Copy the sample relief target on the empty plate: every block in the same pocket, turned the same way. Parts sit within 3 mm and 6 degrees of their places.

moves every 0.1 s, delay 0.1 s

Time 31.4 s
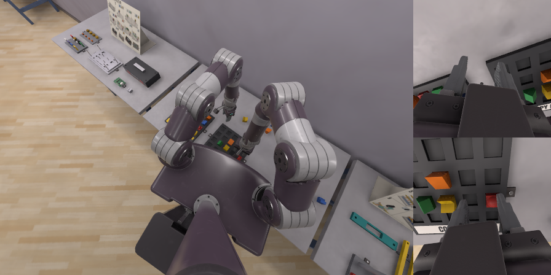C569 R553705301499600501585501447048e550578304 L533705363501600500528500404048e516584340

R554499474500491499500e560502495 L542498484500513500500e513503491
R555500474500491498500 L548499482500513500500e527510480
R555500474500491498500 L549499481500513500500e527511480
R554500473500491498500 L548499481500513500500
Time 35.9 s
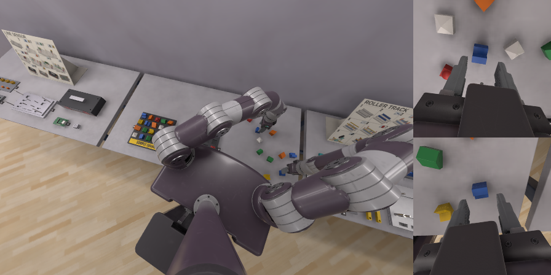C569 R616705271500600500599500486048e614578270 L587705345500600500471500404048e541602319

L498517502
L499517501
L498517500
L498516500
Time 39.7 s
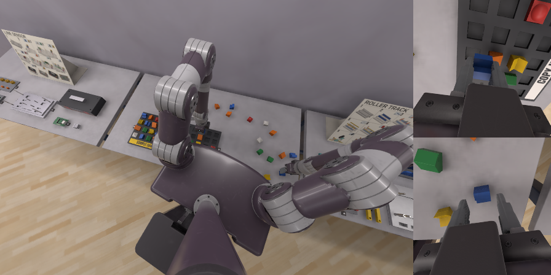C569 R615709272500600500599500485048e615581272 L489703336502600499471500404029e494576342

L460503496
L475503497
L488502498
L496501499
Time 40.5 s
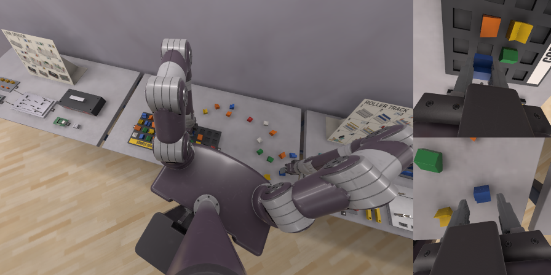C569 R615709272500600500599500485048e615581272 L475704335500600500471500404029e476579348

R499506498 L501508497
R499514496 L502517495
R499518497 L502520495
R500517499 L501518498
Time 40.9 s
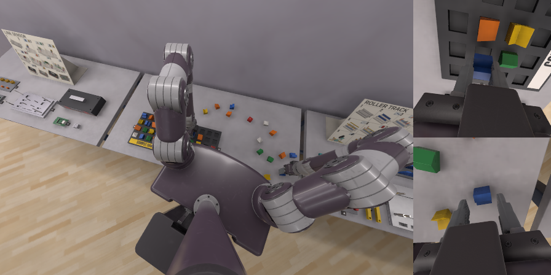C569 R615713271500600500599500485048e616584272 L476709334501600500471500404029e477583349

R500513499 L500515499
R499508499500500499468 L499511499
R499504499 L499507499
L499505499
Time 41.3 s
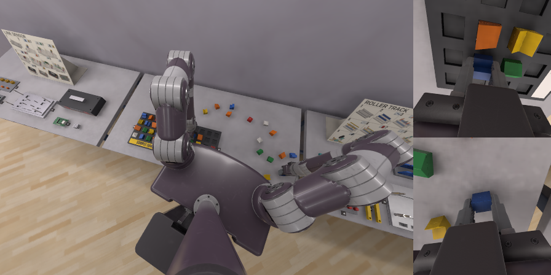C569 R615718271500600500599500485032e617590272 L476715333501600500471500404029e477590350

L499502499500500501500
R499501499
hold
hold
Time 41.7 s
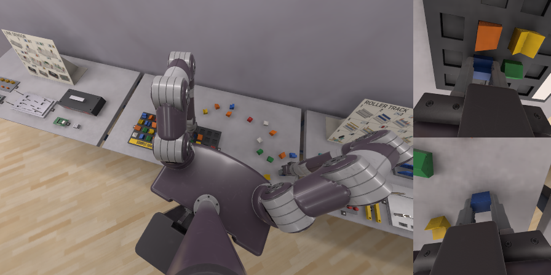C569 R615718271500600500599500485029e617590273 L476716334500600500471500404029e478591351

L499499499500500500500
hold
hold
hold
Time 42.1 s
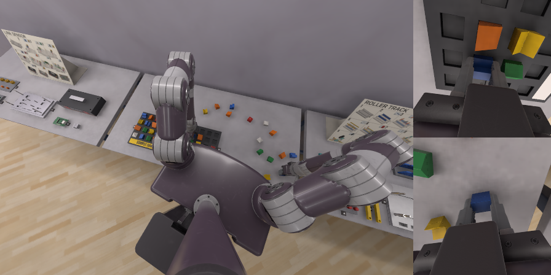C569 R615718271500600500599500485029e617590272 L476716334501600500472500404029e478591351

L500499499500500500500
hold
hold
hold
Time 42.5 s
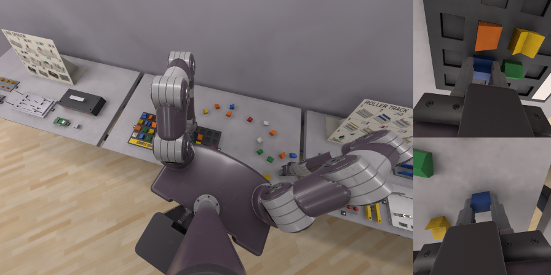C569 R616718271501600500599499485029e617590272 L476716334501600500472500404029e478591351

R499488499 L499499499500500500510
R498476499500501500500 L499499499500500500508
R492470502500505500500
R484472506500510500500
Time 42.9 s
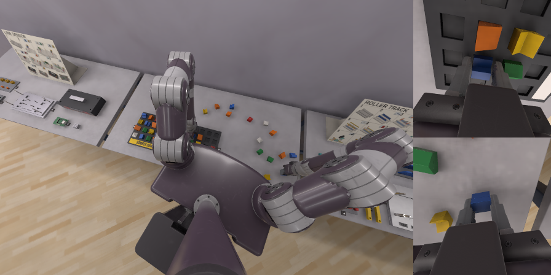C569 R615712271501600500599499484029e616586272 L476716333500600500472500404037e477591351

R473477513501515501500 L499496500
R463484518501518501500 L499491500
R458490520500519501500 L499481500
R457495520501519501500 L499474500
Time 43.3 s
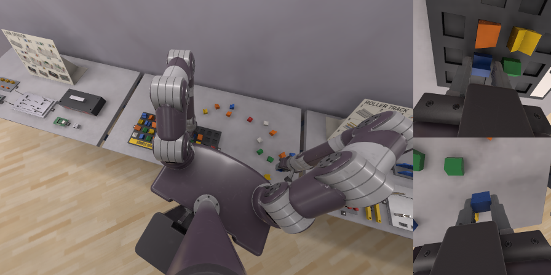C569 R603703277501600500593499462029e607576278 L476713334500600500472500404037e478589350

R457498520501519501500 L501479502500499500500
R457499521501519501500 L502489506500499500511
R457500521501519501500 L504496512500498500500
R457500521501519501500 L505498518500498500500
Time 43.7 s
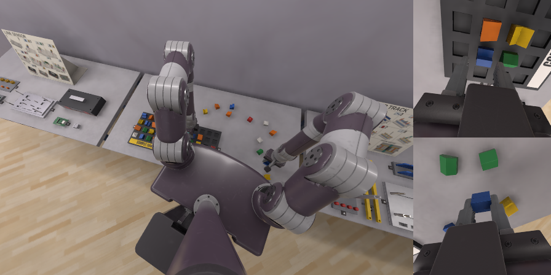C569 R586703286501600499579498438029e591576292 L477706336500600500473500404048e478581348

R457499521501520502500 L506498519500498500500
R457499520501520502500 L507498519500498500500
R457499520501519501500 L507499518500498500500
R457499520501519501500 L507499519500498500500
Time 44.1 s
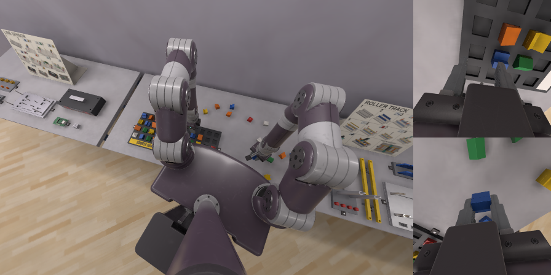C569 R568703295501600499558498419029e571575300 L479706344500600500476500403048e481579348

R457499520501519502500 L506499519500498500500
R457500521501520502500 L507499520500498500500
R457500520501520501500 L507499519500498499500
R458499520501519501500 L507499519501498499500
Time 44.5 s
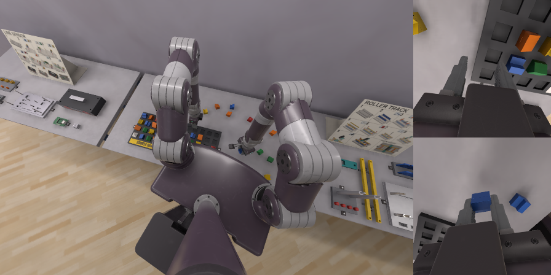C569 R551703304501600499533499406029e552575303 L482706352500600499479499402048e483579349

R458499520500519501500e465501503 L506499519501498500500e501501501
R459498521500519501500e481501504 L507499518500498500500e503503498
R467498517501515501500 L506499514500498500500
R475498514501511500500 L505499509
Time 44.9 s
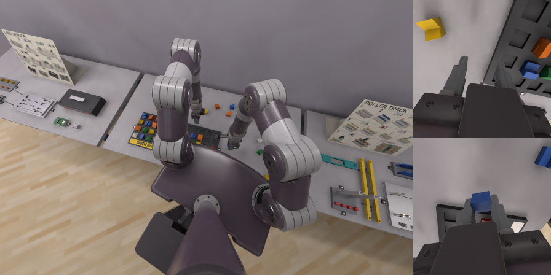C569 R535703312500600499507499400029e538576304 L485706360500600499482499402048e484579349

R480498510500509500500 L504498508501499500500
R481499509500508500500 L503499507
R478499511501510500500 L503499510500499500500
R470500514501515499500 L505499513500498500500
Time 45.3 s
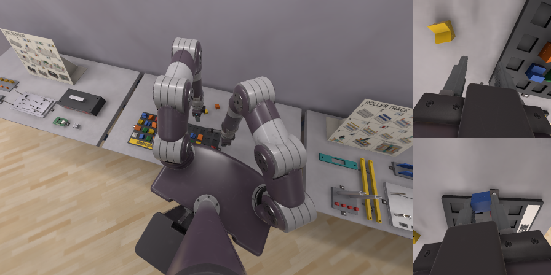C569 R526702317500600499493499400029e531576305 L486705364500600500483500401048e485580349

R468502515500516500500 L505499514
R476503511500514500500 L504499510500498500500
R487502505501510501500 L503498506
R495500501501505501500
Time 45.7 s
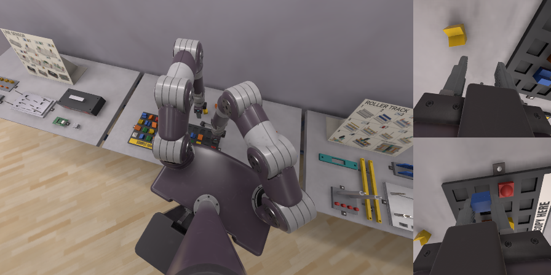C569 R515704323501600499473500404029e524579304 L488706370500600499486499401048e486581350

L501499499501500500500
hold
hold
hold
